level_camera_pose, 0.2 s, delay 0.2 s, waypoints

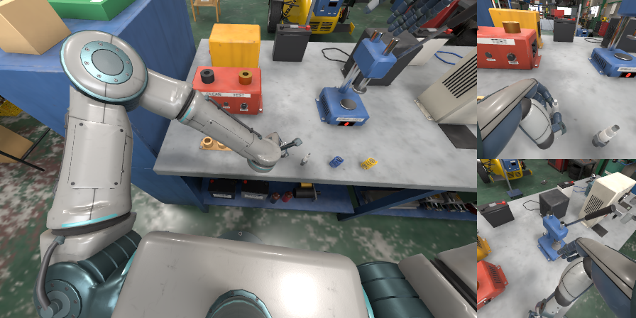R 303 133 428, -46 87 20, 84 35 41, 93, tips 15 -10 122, 21 103 119, 4 105 123, -13 105 119, -28 101 98. L 177 510 342, 63 78 7, 21 -8 -97, 0, tips 18 -36 104, 19 -58 104, 7 -34 80, -8 -30 73, -17 -31 64. Camera 1429, 0 86 51, 100 0 0
R576533357454587520584535541093t500500500i500500500m500500500r500500500l500500500 L544628336563578507521492403000t500500500i500500500m500500500r500500500l500500500

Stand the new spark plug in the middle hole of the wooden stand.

L544626336563577508521492403001t500495498i501507497m500502493r500502493l501501494
